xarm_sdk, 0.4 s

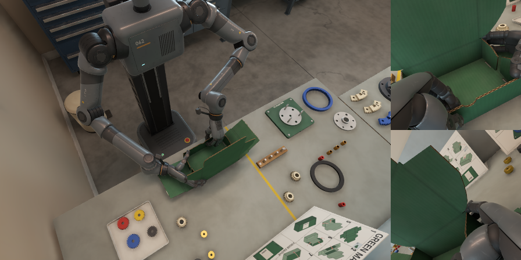R 560 -82 923, 7 99 -11, 99 -8 -10, 96, tips 25 -31 112, 31 123 112, 6 123 114, -20 123 111. L 474 38 912, -16 -33 -93, -99 6 15, 0, tips 18 -45 121, 25 -59 124, 6 -60 123, -14 -61 120. Base. Camera 820 -285 1892, -39 28 -88, 56 83 2
right.set_servo_cartesian([560.0, -81.7, 923.2, -138.7, -81.7, 44.6])
right.set_gripper_position(850)
right.move_thumb(24.7, -31.5, 112.0)
right.move_index(31.0, 122.7, 112.2)
right.move_middle(5.6, 123.5, 113.6)
right.move_ring(-19.7, 123.1, 110.5)
left.set_servo_cartesian([474.3, 38.2, 912.1, 170.8, -19.6, -90.2])
left.set_gripper_position(0)
left.move_thumb(17.6, -45.4, 121.4)
left.move_index(24.6, -58.9, 123.9)
left.move_middle(5.6, -60.4, 123.0)
left.move_ring(-13.8, -60.9, 120.2)
base.move(0.0, 0.0, 0.0)

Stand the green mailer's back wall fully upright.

right.set_servo_cartesian([556.1, -74.6, 915.8, -140.8, -81.9, 47.0])
right.move_thumb(10.7, -29.9, 111.6)
right.move_index(31.0, 120.7, 114.2)
right.move_middle(5.6, 123.5, 113.3)
right.move_ring(-19.0, 119.8, 112.5)
left.set_servo_cartesian([476.5, 36.6, 911.7, 170.7, -19.7, -90.2])
left.move_thumb(17.8, -45.6, 121.7)
left.move_index(24.6, -59.8, 124.1)
left.move_middle(5.6, -61.5, 123.2)
left.move_ring(-13.8, -62.0, 120.4)
